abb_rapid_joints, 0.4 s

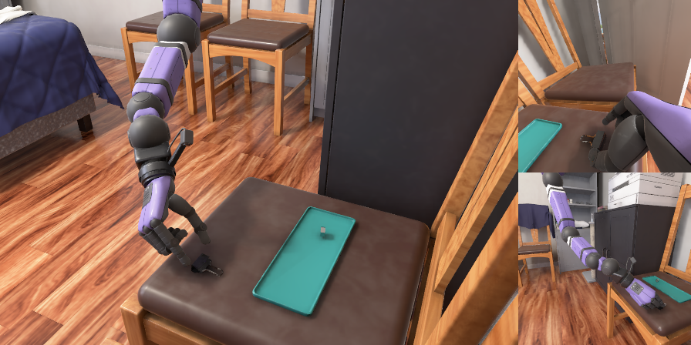R joints 74 27 50 -25 -21 55, 333 -593 514, 74 0 -68, 0 -100 0, 24, tips 15 18 122, 15 77 123, 6 36 87, -9 31 79, -19 33 71. Torso joints 260. Base. Camera 668 -1035 1002, -37 77 -53, 90 43 0
MoveAbsJ [73.9,27.3,50.0,-25.1,-21.4,54.8], vmax, fine, tool0;
g_MoveTo 23.8;
Set_thumb [14.7,17.7,122.1];
Set_index [15.2,76.8,123.3];
Set_middle [6.4,36.2,86.8];
Set_ring [-8.9,31.4,78.7];
Set_little [-18.5,32.6,70.5];
Set_torso [259.6];
Set_base [0.0,0.0,0.0];

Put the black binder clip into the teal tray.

MoveAbsJ [73.3,28.6,46.6,-24.2,-19.5,54.0], vmax, fine, tool0;
g_MoveTo 23.4;
Set_thumb [15.1,17.9,122.0];
Set_index [15.2,77.0,122.7];
Set_middle [6.4,36.1,86.6];
Set_ring [-9.1,31.3,77.7];
Set_little [-18.2,32.8,71.0];
